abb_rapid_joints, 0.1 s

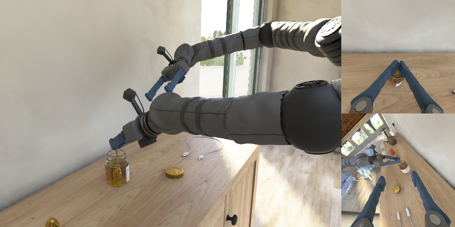R joints 40 94 -56 84 -35 68 -87, 503 -514 234, 55 71 -43, 61 -70 -38, 80. L joints 76 -13 -97 54 -138 28 31, 655 -331 129, 51 -68 -52, -80 -60 0, 1. Camera 649 480 445, -18 -95 -27, -98 18 0
T_ROB_R: MoveAbsJ [40.0,94.1,-55.9,84.3,-34.7,68.3,-86.8], vmax, fine, tool0;
T_ROB_R: g_MoveTo 80.0;
T_ROB_L: MoveAbsJ [76.1,-12.7,-97.2,53.8,-137.9,28.4,30.7], vmax, fine, tool0;
T_ROB_L: g_MoveTo 0.9;

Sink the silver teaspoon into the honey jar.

T_ROB_L: g_MoveTo 34.9;
